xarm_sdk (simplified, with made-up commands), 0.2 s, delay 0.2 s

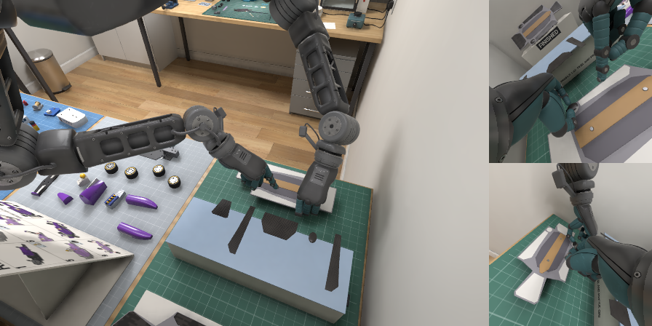R 314 -62 919, 4 6 -100, 100 -2 4, 0, tips 33 80 94, 28 107 124, 6 39 68, -10 37 60. L 457 -63 880, 0 -4 -100, 11 99 -4, 3, tips 18 -34 106, 18 -60 108, 7 -44 69, -10 -41 61. Base. Camera 468 -461 1470, -27 62 -74, 92 38 -2
right.set_servo_cartesian([313.5, -61.8, 918.6, 177.8, -3.6, 89.0])
right.set_gripper_position(0)
right.move_thumb(33.1, 80.3, 94.2)
right.move_index(28.5, 106.5, 123.9)
right.move_middle(5.6, 39.0, 67.7)
right.move_ring(-9.5, 37.3, 60.1)
left.set_servo_cartesian([456.9, -62.7, 880.5, -177.7, 0.2, 173.4])
left.set_gripper_position(26)
left.move_thumb(17.6, -33.7, 106.0)
left.move_index(18.1, -59.7, 107.9)
left.move_middle(6.6, -43.7, 69.2)
left.move_ring(-9.8, -41.2, 61.5)
base.move(0.0, 0.0, 0.0)

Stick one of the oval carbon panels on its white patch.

right.set_servo_cartesian([339.7, -65.5, 905.9, 172.5, -1.5, 86.9])
right.move_thumb(33.2, 77.8, 94.2)
right.move_index(29.2, 109.6, 121.2)
right.move_middle(5.6, 40.0, 63.7)
right.move_ring(-9.6, 37.9, 58.3)
left.set_servo_cartesian([458.5, -60.9, 880.4, -177.7, 0.9, 176.5])
left.set_gripper_position(2)
left.move_thumb(17.2, -35.1, 105.3)
left.move_index(18.2, -58.0, 107.1)
left.move_middle(6.5, -43.7, 69.7)
left.move_ring(-9.8, -41.2, 61.4)
base.move(-0.1, 0.0, 0.0)
